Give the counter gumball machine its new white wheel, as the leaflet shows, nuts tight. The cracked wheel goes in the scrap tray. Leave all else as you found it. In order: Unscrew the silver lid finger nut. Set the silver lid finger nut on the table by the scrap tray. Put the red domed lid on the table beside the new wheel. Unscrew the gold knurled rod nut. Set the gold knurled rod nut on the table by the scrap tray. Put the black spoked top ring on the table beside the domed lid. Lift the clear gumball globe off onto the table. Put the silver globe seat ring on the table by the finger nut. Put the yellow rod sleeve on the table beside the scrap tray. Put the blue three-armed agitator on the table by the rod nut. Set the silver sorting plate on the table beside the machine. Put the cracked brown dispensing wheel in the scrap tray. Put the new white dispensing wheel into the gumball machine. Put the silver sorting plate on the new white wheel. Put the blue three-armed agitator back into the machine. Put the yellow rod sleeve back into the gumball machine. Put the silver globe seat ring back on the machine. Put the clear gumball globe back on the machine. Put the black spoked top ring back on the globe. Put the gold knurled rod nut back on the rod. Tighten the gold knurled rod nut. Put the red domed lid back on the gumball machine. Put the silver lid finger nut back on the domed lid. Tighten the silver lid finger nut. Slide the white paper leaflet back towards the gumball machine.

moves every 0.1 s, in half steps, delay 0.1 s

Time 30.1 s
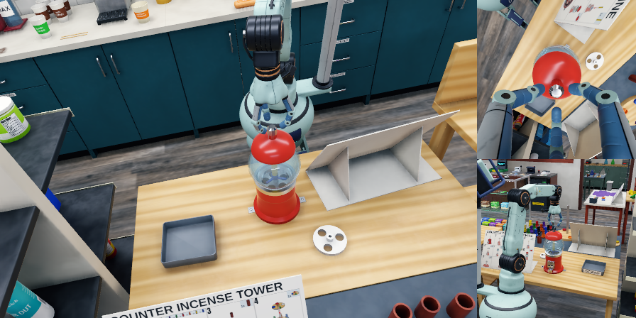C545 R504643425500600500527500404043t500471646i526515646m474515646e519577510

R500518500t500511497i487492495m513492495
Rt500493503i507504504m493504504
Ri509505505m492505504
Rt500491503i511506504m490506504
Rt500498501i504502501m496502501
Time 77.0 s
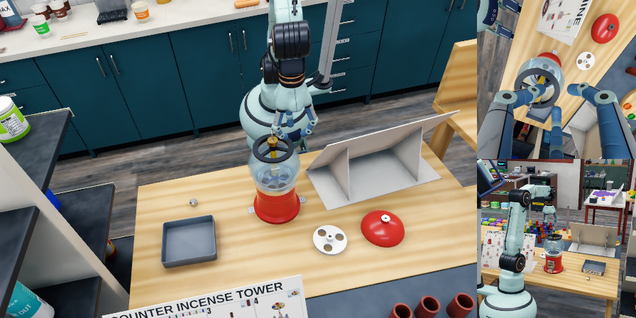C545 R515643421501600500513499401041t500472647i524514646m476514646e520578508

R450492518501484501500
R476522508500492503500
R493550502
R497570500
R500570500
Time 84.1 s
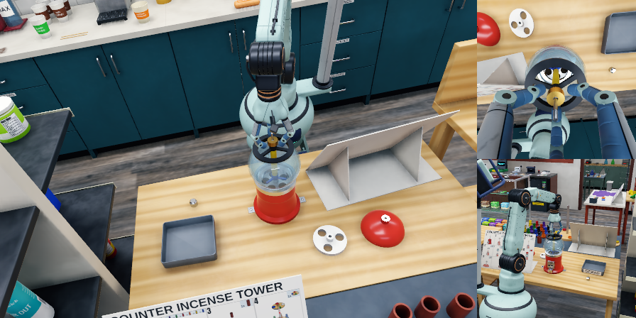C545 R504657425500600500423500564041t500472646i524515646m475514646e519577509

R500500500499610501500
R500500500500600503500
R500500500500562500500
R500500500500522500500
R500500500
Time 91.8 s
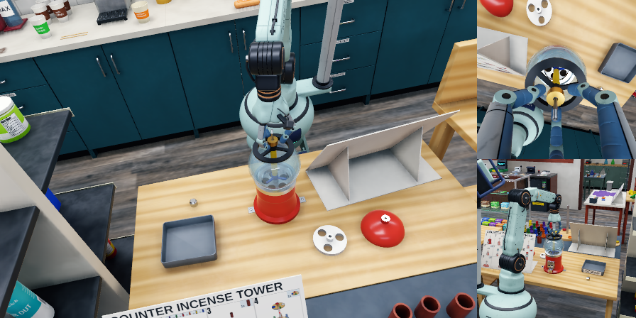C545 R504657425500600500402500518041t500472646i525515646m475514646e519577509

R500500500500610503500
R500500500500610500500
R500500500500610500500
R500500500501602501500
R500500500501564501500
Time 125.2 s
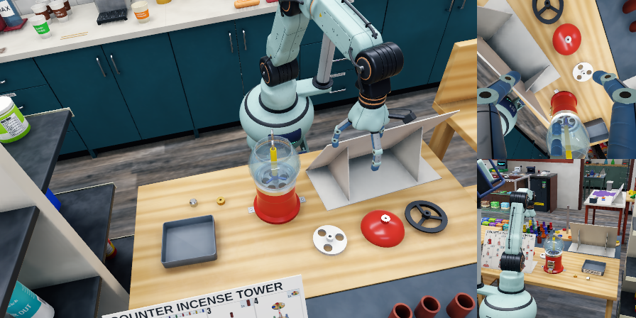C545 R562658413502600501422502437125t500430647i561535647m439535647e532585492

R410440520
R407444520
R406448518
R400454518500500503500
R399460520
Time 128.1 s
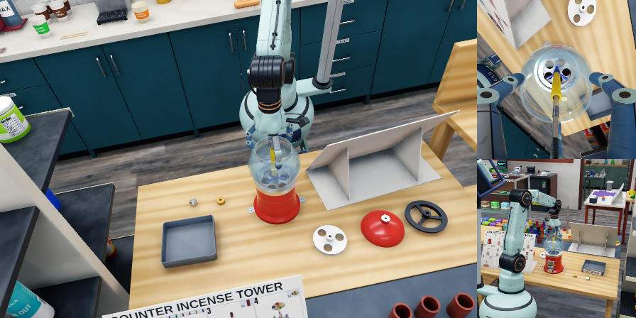C545 R504666426500600500422500437112t500436647i556532647m446531647e519578507

Rt500503500i496498500m504498500
Rt500499500i500500499m501500500
Rt500510500i486492500m514492500
Rt500522499i471483498m528483497
Rt500531497i461477493m539478492
R500488500m538478492
R500466500
R500440500m537479492
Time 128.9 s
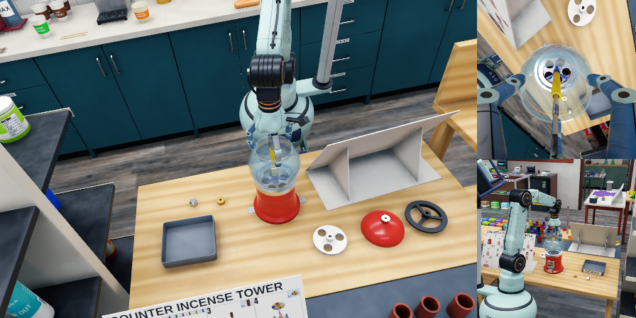C545 R504664425500600500422500437104t500439647i553530647m450529647e519578507

R500416500
R500398500
R500390500
R500392500
R500394497
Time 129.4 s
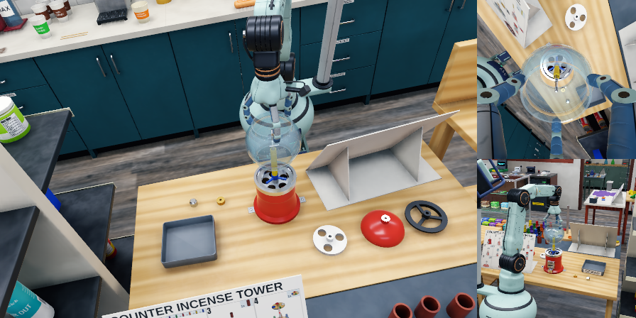C545 R504639426500600500422500437104t500439647i553530647m450529647e520577511

R500402497
R500410500
R500428500
R500444497
R492460482
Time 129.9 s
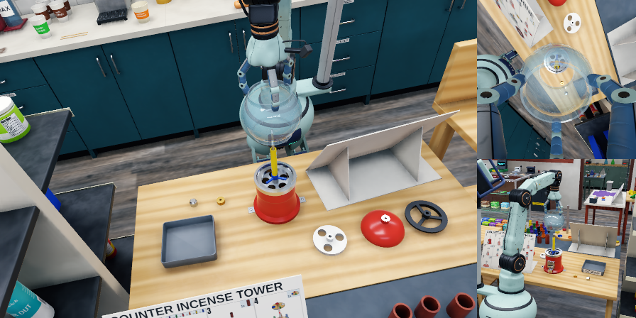C545 R504615425500600500422500437104t500439647i553530647m450529647e519578508

R485476458
R475496433
R468516415
R466536410
R469556416
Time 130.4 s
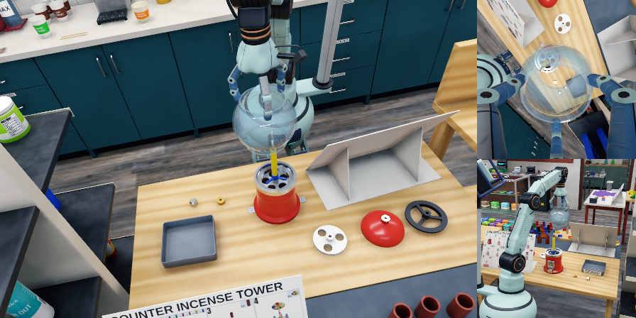C545 R497615407500600501422501437104t500439647i553530647m450529647e512590484

R474570429
R477578437
R480586445
R483592454
R486596462
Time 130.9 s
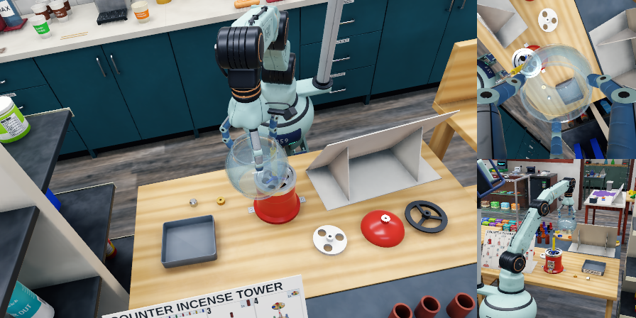C545 R492635392500600501422501437104t500439647i553530647m450529647e508600472

R488598469
R489600473
R492600476
R495600482
R495602487i463477493m536478492
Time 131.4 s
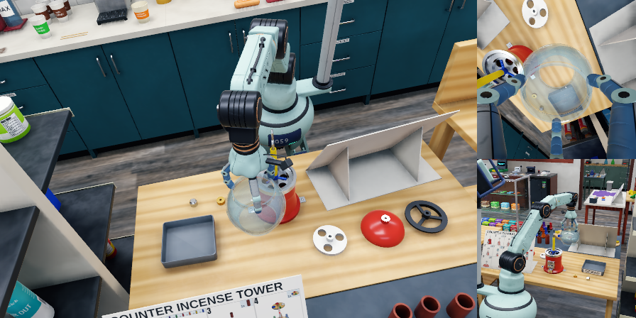C545 R489665383500600501422501437104t500439647i553530647m450529647e507605467

R495602490
R497602492
R498590496
R501564499
R500538500
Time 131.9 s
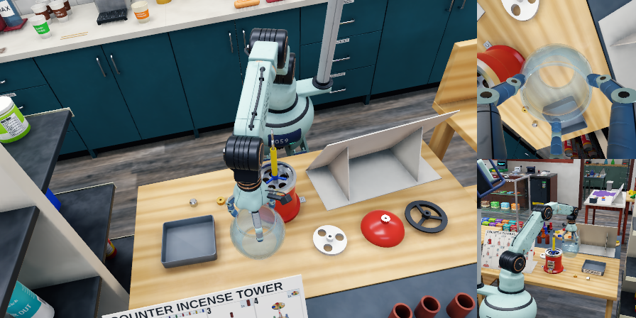C545 R488689381500600501422500437104t500439647i553530647m450529647e507609464

R500514500
hold
hold
hold
hold
R499518501
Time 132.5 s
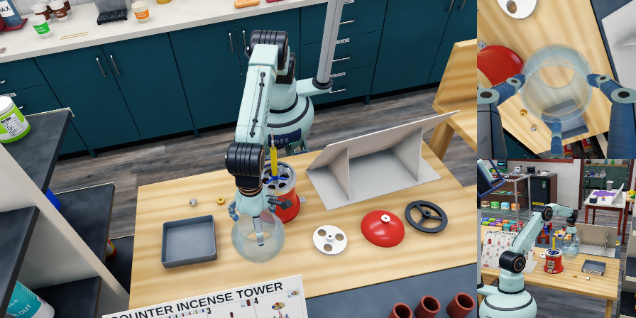C545 R488692381500600500422500437104t500439647i553530647m450529647e507610463

R497536500
R497538500
R497528500
R499522501
R500516500
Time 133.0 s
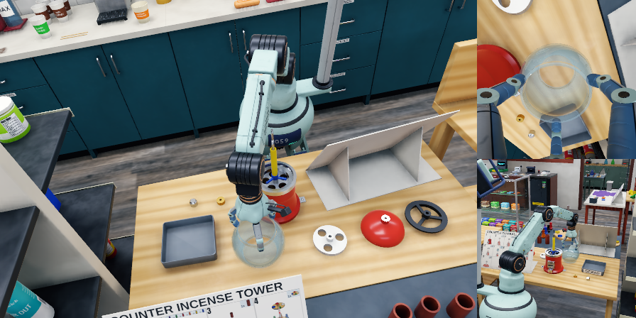C545 R487701381500600500422500437104t500439647i553530647m450529647e506612462

R500508500
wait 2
Rt500498502i504502501m494503501
Rt500488499i513507498m487507499
Rt500478494i516510496m484510496
Rt500476492i516510495m484510495
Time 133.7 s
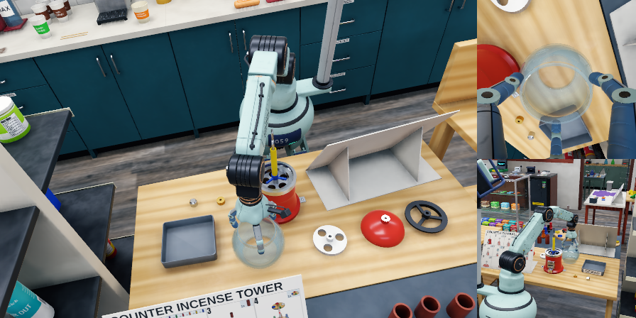C545 R487702381500600500422500437128t500426645i563535645m439535646e506613461

R501500501t500480492i512507496m487508496
Rt500487494i507504498m492504498
Rt500491496i504503499m495503499
Rt500493497i504503500m495503499
Rt500493496i504503499
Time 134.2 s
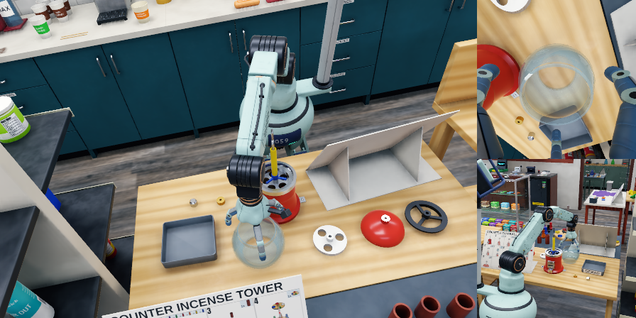C545 R487702381500600500422500437142t500402636i576544642m425543642e506612461

Rt500490494i504503499m495503499
Rt500488492i505503498m495503498
Ri505503498m495503498
R500496500i505503497m494503497
R500474500
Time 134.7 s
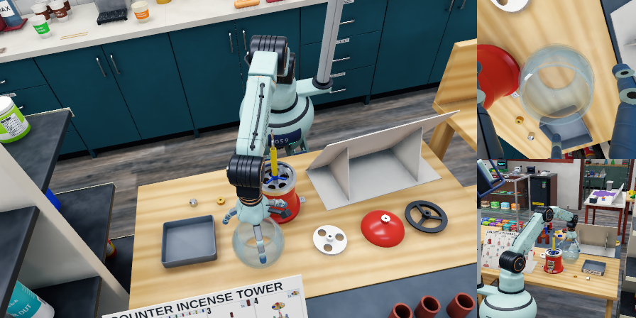C545 R487702381500600500422500437142t500389627i583548639m418547640e506612461

R500450500
R506440508499502501500
R513438521
R524428539497500503500
R533420553
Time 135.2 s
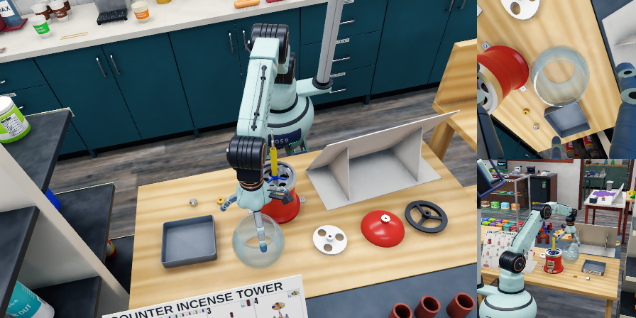C545 R489688384499600499422499438142t500388626i585550638m414549638e508606466

R539420564499500504500
R543422568499500504500
R546426574499500504500
R545432575499500504500
R549438579499500504500
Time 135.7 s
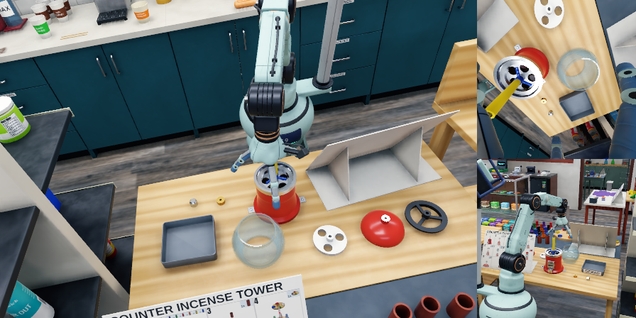C545 R500667402495600496422494438142t500388626i585550637m414549638e515588486

R552448582499500504500
R553464586497500503500
R555480590497500503500
R555506590499500504500
R550532581
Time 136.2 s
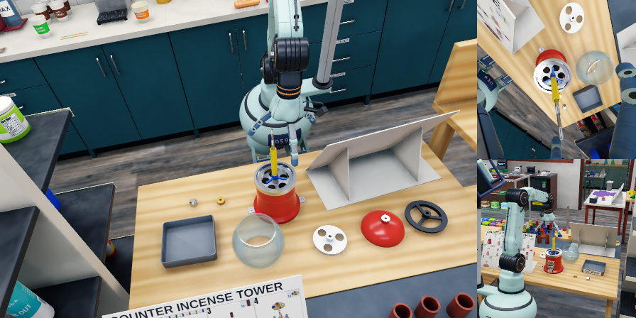C545 R516658428490599492423487438142t500388626i585550637m414549638e521575517

R540562565500500503500
R530586550497500503500
R519600535497500503500
R509596520497500503500
R500574506
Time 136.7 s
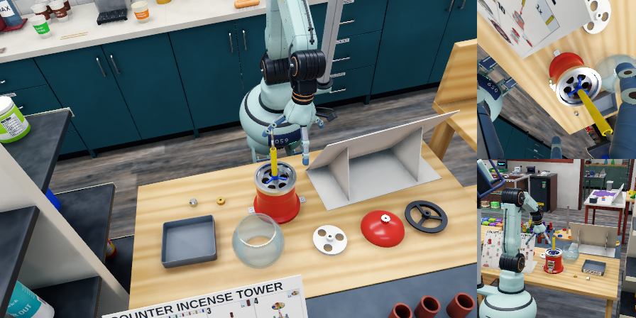C545 R523678440487599490423484438142t500388626i585550637m414549638e521574522

R490552496
R471536478
R457532464
R457534464
R465536473
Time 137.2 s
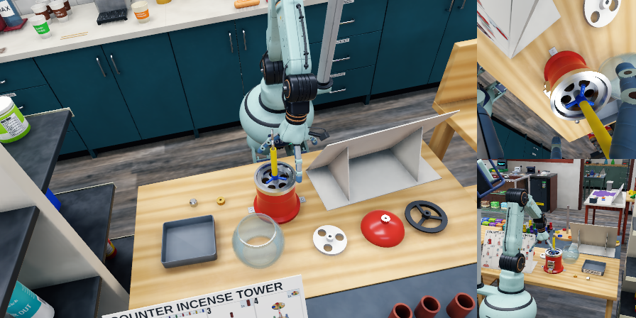C545 R516690435487599490423484439142t500388626i585550637m414549638e522576512

R481534485
R496528496
R500516500499500501500
hold
hold
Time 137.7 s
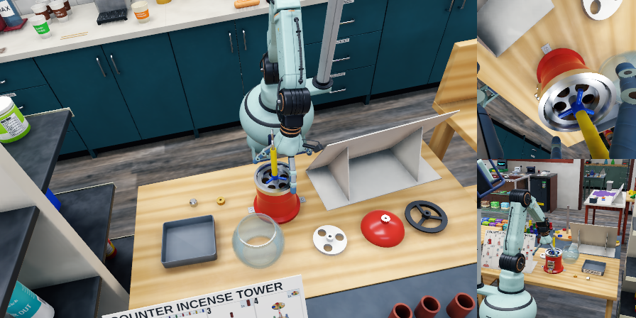C545 R513697432487599489423483438142t500388626i585550637m414549638e521579504

hold
hold
Ri489493508m512494508
Ri487492508m512494507
hold
Ri494497502m505497502
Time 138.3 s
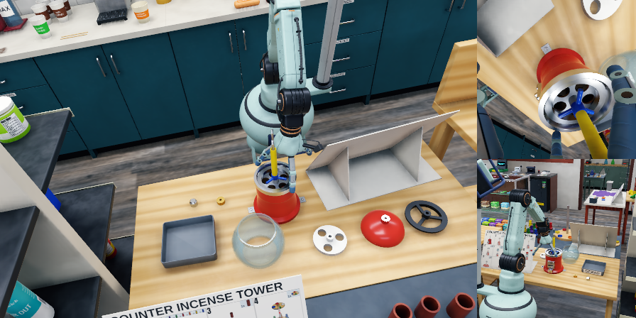C545 R513697432487599489423483439142t500388626i575543644m424544644e521579504

Ri495497501m505497501
Ri495497501m505497501
Ri493497502m506497502
Ri491497502m509496502
Ri489496503m511496503
hold
Ri489497503
hold
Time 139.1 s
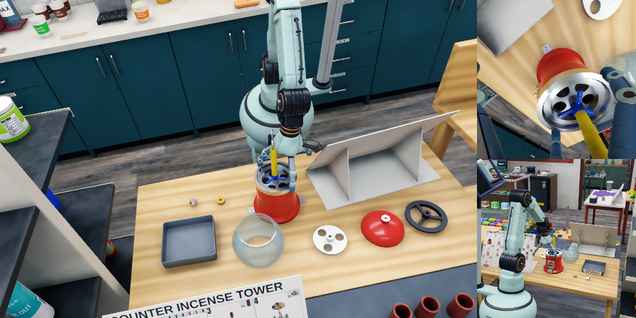C545 R513697432487599489423483439142t500388627i571540645m428540644e521579504

hold
R497498497
R494492495
R496472496
R499448499
R500420500
R500400500
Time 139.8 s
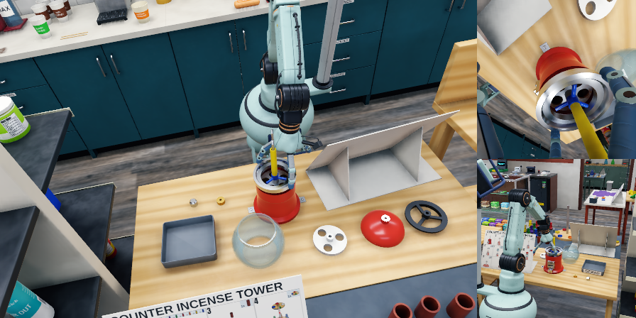C545 R512692431487599489423483438142t500388627i571539645m428539644e521578507

R500388497
R500386497
R500388500
R500392500
R499402499
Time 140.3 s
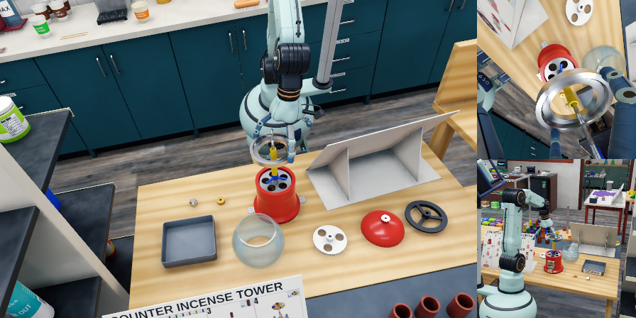C545 R512660431487599489423483439142t500388627i571539645m428539644e521574522

R499416499
R499436499
R489454500
R462472505
R432490510
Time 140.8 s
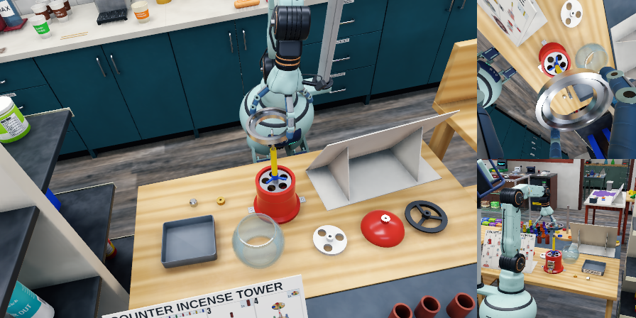C545 R511642431487599489423483438142t500388627i571539645m428539644e521574525

R410508511
R397520513
R396532514
R399542514
R400550513
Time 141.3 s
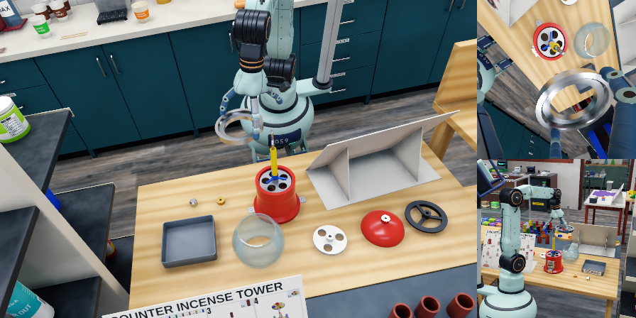C545 R485646435487599489423483438142t500388627i571539645m428539644e522574522

R401556514
R404562514
R408566513
R411570513
R414574512
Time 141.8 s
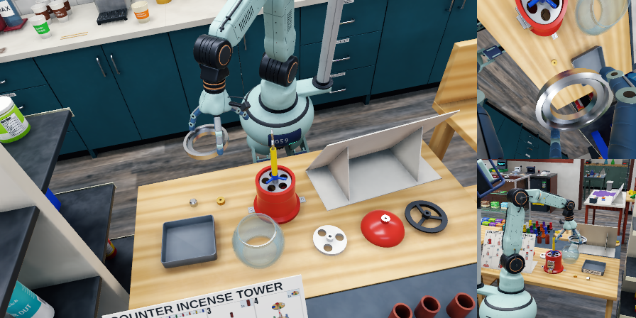C545 R461660438487599489423483438142t500388627i571539645m428539644e518576513

R418576511499500501500
R421578511
R424580511
R424584511
R428584509
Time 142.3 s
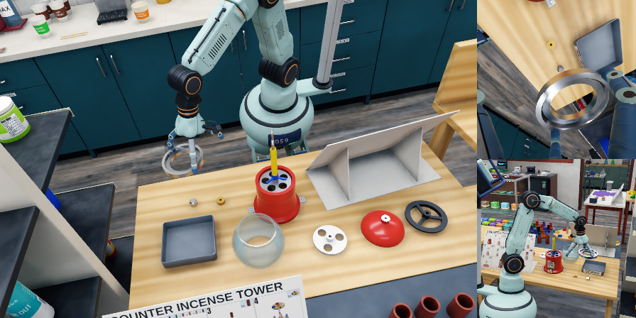C545 R437683442487599489423483438142t500388627i571539645m428539644e501583499

R428588509
R431590509
R434592509499498501500
R438590507
R444590507
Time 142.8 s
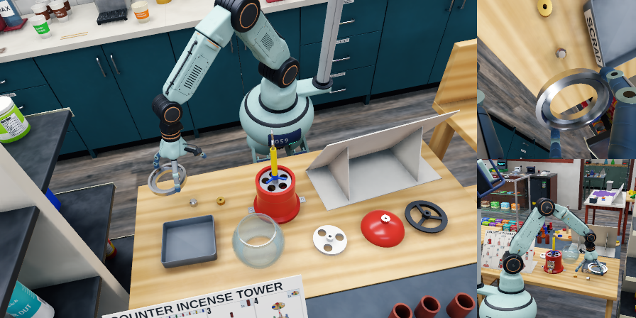C545 R420704444487599489423483438142t500388627i571539645m428539644e486592491

R456576506
R472554504
R487528502
hold
hold
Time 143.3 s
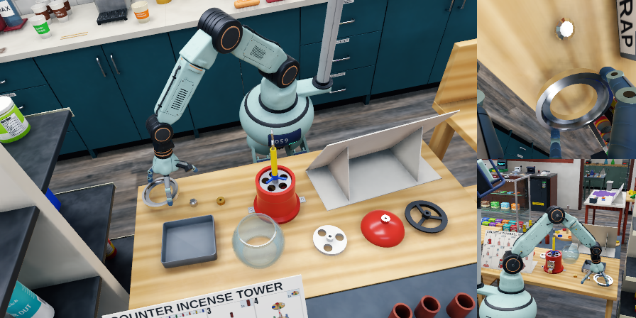C545 R409721446487599489424483438142t500388627i571539645m428539644e474602486

hold
hold
R498520496500500503500
R496538493499500504500
R497538494
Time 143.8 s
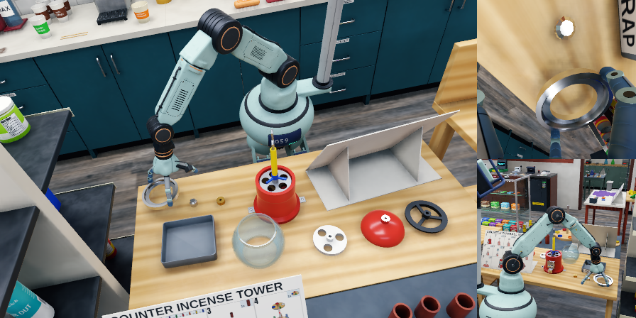C545 R409723445486598489424482438142t500388627i571539645m428539644e473603485

R500528497500500503500
R500520497
R500516500
R500508500
hold
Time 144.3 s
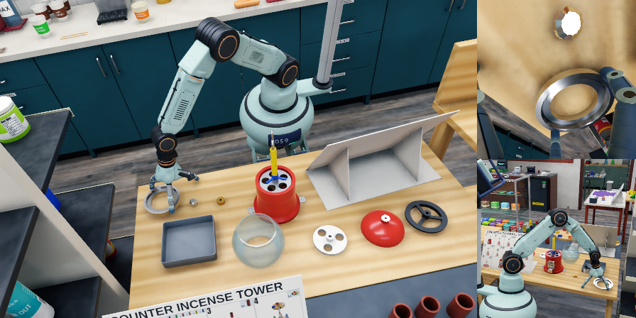C545 R409730444484598489424480438142t500388626i571539644m428539644e471607482

hold
Rt500499499i512507493m488507493
Ri516509491m484509491
Ri516509491m485509491
R499502501t500501500i510506493m490506493
Rt500501501i503502498m497502498
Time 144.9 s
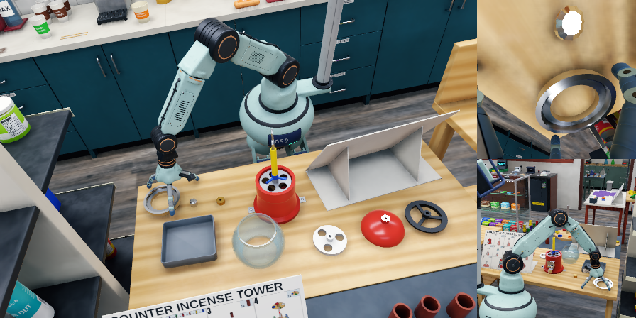C545 R409730444484598489424481438142t500387625i585547637m414547637e471607482

R500502500i499500500m501500500
Ri498499501m502499501
Ri498499501m502499501
Rt500501502
Rt500502502
Rt500503502
Rt500505503
R500498500t500506504
R499484499t500506504
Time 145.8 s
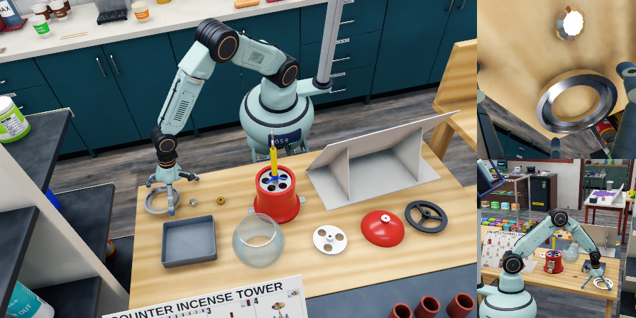C545 R409730445485598489424482438142t500390628i586548636m413548635e471607482

R499468499t500503503
R500462500t500498500i500500501
R500468500t500495496i500501501m501501501
R500482500t500496496i499501502m501501502
Ri499501501
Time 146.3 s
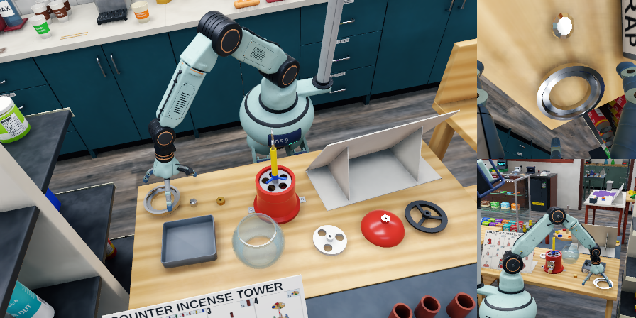C545 R409723444484598489424481438142t500389627i586549636m413549636e473603485

hold
Rm501500501
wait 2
R518480495t500530518i475486509m526486509
R539460493501500499500t500542520
R558440488503500497500i478488507m520488506
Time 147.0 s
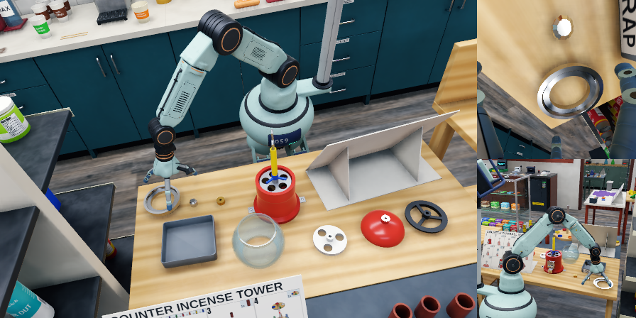C545 R411720444484598489424481438142t500405638i573542643m427542644e477600486

R569428485503500494500i485491502m513492502
R573424484t500506501i488493500m511493500
R575424485504502496500i490494500m510494500
R575424485504502496500t500502500i490494500m510495500
R575424485503500494500t500504500i489494500m511494500
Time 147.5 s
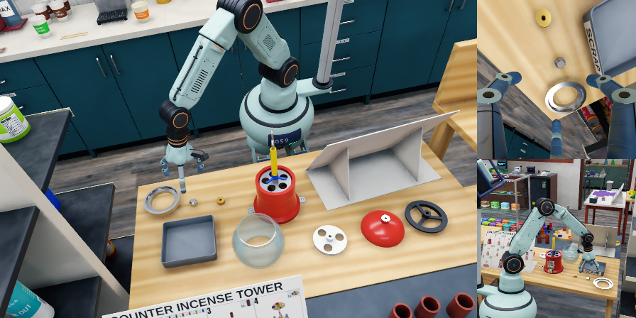C545 R430701440487599491423484438107t500432647i550529646m449529647e494588492

R575424485503500494500t500507500i490494500m510494500
R576422484504500496500t500511500i490494500m510494500
R576422484504500496500t500512500i490494500m510494500
R576426484503500494500t500512500i495497500m510495500
R576426484503500494500t500511500i496498500m505498500
